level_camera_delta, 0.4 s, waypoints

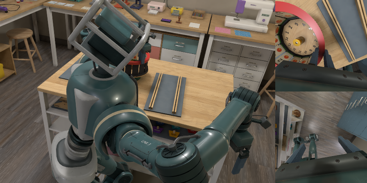R 311 582 550, 0 100 0, 29 0 -96, 110. L 71 679 1350, 1 100 0, 51 0 -86, 18. Base. Camera 835, 4 55 83, 100 -7 0

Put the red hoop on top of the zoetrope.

R500500500 L500502500500500500484 B500500500
